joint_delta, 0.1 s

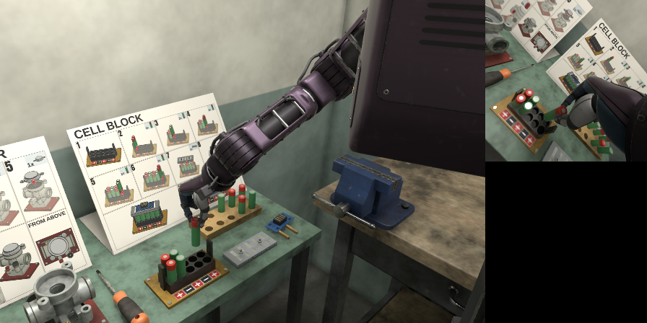R joints 35 46 -82 107 4 -69 94, 420 -165 941, 0 1 -100, 97 -24 0, 7, tips 13 24 105, 13 50 106, 5 37 56, -9 35 50, -18 34 46. Torso joints 900. Camera 79 393 1415, 35 -81 -47, -92 -40 2

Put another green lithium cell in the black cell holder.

R495453476447473517513493t501508498i501493498m500500500r500500500l500500500
